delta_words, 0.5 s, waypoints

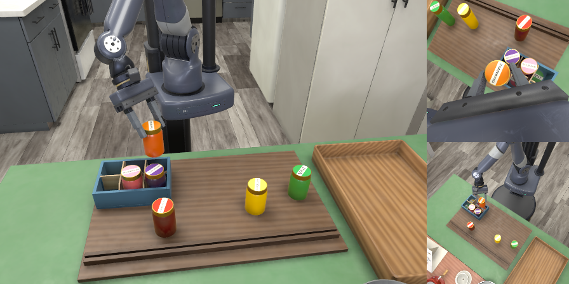R -161 466 709, 42 84 -34, -63 0 -78, 53. Base. Camera 662, 0 58 81, 100 0 0

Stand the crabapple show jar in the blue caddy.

R right 3 down 39 cw 1 close 9 B500500500
